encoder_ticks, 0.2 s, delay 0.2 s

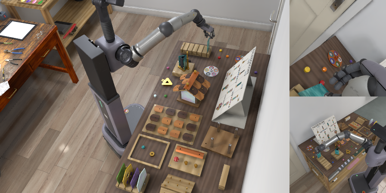R joints 125 21 27 63 -75 -65 88, 642 -280 155, 0 0 -100, 49 -87 0, 14, tips 13 26 105, 20 53 105, 5 53 105, -8 34 55. Torso joints 737. Base. Camera -558 -1381 1527, 31 56 -77, 78 -61 -13
3475,2288,2354,2763,1193,1303,3055,14,13,26,105,20,53,105,5,53,105,-8,34,55,737,0,0,2048

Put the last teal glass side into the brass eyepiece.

3456,2286,2341,2775,1186,1329,3080,15,13,25,104,20,53,105,5,54,105,-8,34,55,737,0,0,2048
